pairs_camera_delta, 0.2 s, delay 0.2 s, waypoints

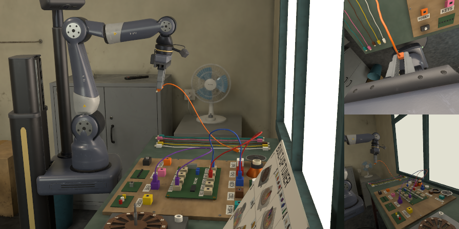R -46 -112 1688, -12 96 25, -15 23 -96, 15. Base. Camera 1317, -2 -98 -22

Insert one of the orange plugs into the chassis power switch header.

position x=+24 y=+50 z=-99 rotation rx=-3.3 ry=+3.7 rz=-15.7 grip=-15 | base forward=+0 left=+0 turn_left=+0.0
